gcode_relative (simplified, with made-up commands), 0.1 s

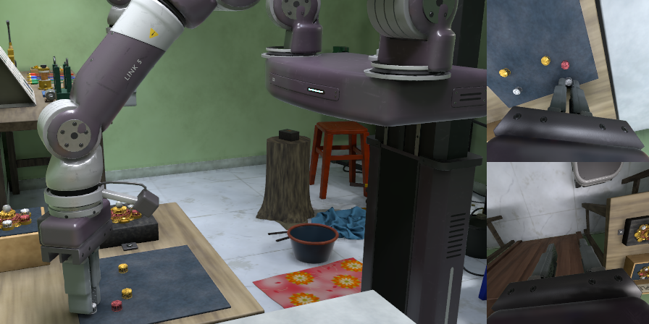R 399 -310 993, 1 0 -100, 0 100 0, 45. L 571 214 821, -1 0 -100, 56 83 -1, 13. Base. Camera 631 869 1180, -38 -88 -27, -92 40 0

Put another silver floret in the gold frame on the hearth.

T2 G91 G1 X0.6 Y-1.2 Z7.0 A0.0 B0.1 C0.5 S11.5
